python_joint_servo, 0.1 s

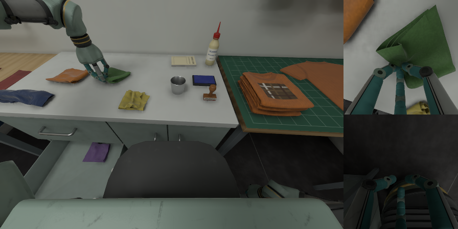R joints -17 73 -51 114 -164 52 73, 132 -419 -21, 0 0 -100, -87 50 0, 24, tips 0 -20 147, 18 10 146, -17 10 147. L joints -54 146 40 73 -79 89 -34, 578 328 437, 1 -1 -100, 88 -48 2, 1, tips 0 11 147, 5 -4 148, -5 -4 148. Torso joints 135. Base. Head 0 52. Camera 99 -1 763, 62 0 -79, 0 -100 0
right.servo_j([-0.303, 1.278, -0.883, 1.987, -2.867, 0.910, 1.275])
right.gripper.move(0.024)
right.move_thumb(0.000, -0.020, 0.147)
right.move_index(0.018, 0.010, 0.146)
right.move_middle(-0.017, 0.010, 0.147)
left.servo_j([-0.943, 2.544, 0.702, 1.267, -1.377, 1.558, -0.599])
left.gripper.move(0.001)
left.move_thumb(0.000, 0.011, 0.147)
left.move_index(0.005, -0.004, 0.148)
left.move_middle(-0.005, -0.004, 0.148)
torso.move(0.135)
base.move(0.000, 0.000, 0.000)
head.move(-0.002, 0.902)

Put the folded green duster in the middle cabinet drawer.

right.move_index(0.018, 0.010, 0.147)
left.servo_j([-0.931, 2.533, 0.705, 1.282, -1.377, 1.550, -0.592])
left.gripper.move(0.015)
left.move_thumb(0.000, -0.008, 0.137)
left.move_index(-0.017, 0.010, 0.130)
left.move_middle(0.017, 0.010, 0.130)
